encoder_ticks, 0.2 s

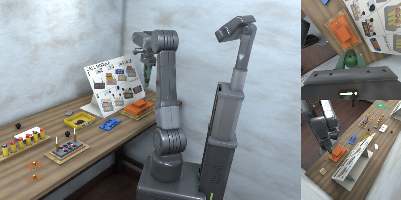R joints 61 30 63 0 87 81, 263 -494 1030, 0 0 -100, 62 -78 0, 31. Torso joints 342. Base. Camera 15 1059 1587, 12 -90 -41, -98 -17 8
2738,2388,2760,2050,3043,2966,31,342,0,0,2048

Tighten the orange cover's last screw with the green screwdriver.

2739,2389,2763,2050,3040,3069,22,342,0,0,2048
